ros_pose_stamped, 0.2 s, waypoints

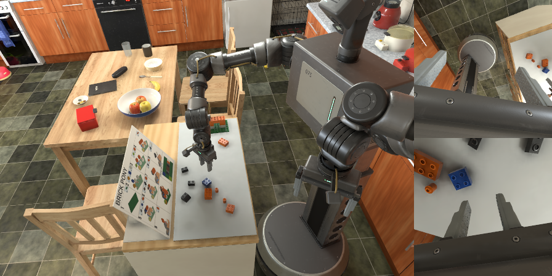R 500 -193 83, 0 0 -100, 36 -93 0, 42. L 351 340 462, 0 0 -100, 64 -77 0, 110. Base. Camera 701 633 1078, -19 -70 -69, -94 33 -8
right_pose: {position: {x: 0.5005, y: -0.1930, z: 0.0827}, orientation: {x: 0.983, y: 0.183, z: 0.002, w: 0.000}}
right_gripper: {position: 0.0415}
left_pose: {position: {x: 0.3509, y: 0.3396, z: 0.4622}, orientation: {x: 0.941, y: 0.339, z: -0.002, w: 0.000}}
left_gripper: {position: 0.1100}
base: {forward: 0.0000, left: 0.0000, turn_left: 0.000}

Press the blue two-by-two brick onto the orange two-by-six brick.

right_pose: {position: {x: 0.5134, y: -0.1596, z: 0.0689}, orientation: {x: 0.976, y: 0.217, z: 0.001, w: 0.000}}
left_pose: {position: {x: 0.3507, y: 0.3392, z: 0.4622}, orientation: {x: 0.941, y: 0.339, z: -0.002, w: 0.000}}
